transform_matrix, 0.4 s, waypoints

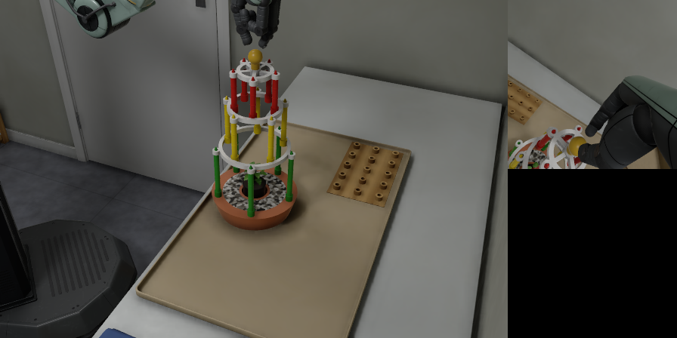R 543 -557 453, 0 0 -100, 64 -77 0, 5, tips 20 37 149, 21 71 151, 8 52 89, -13 48 80. Base. Camera 113 -1494 907, 33 72 -60, 91 -41 0
matrix: 0.768 0.641 -0.002 0.543 0.641 -0.768 0.000 -0.557 -0.002 -0.001 -1.000 0.453; gripper: 0.005; thumb: 0.020 0.037 0.149; index: 0.021 0.071 0.151; middle: 0.008 0.052 0.089; ring: -0.013 0.048 0.080
base: 0.000 0.000 0.000

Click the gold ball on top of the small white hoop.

matrix: 0.767 0.641 -0.002 0.543 0.641 -0.768 0.000 -0.557 -0.002 -0.002 -1.000 0.453; gripper: 0.000; thumb: 0.020 0.046 0.149; index: 0.023 0.063 0.151; middle: 0.007 0.052 0.089
